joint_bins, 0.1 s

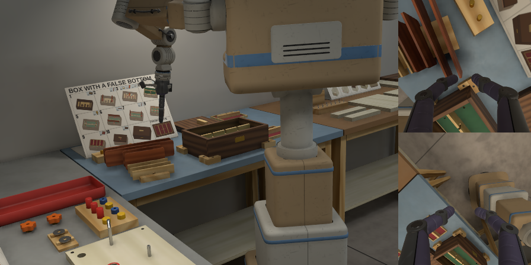R joints 116 34 -115 133 -69 8 15, 291 -236 1073, 0 0 -100, -99 16 0, 34, tips 0 -25 146, 0 25 147. L joints 100 55 -126 101 -67 -4 -44, 350 438 967, -1 12 -99, 100 2 -1, 22, tips 0 20 146, 0 -19 147. Torso joints 634. Base. Camera -1376 326 1381, 96 -2 -27, -4 -100 -7

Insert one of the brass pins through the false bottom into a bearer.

130 128 129 129 127 131 128 69 128 128 128 128 128 128 123 128 128 110 132 131 111 44 128 128 128 128 128 128 125 128 128 128
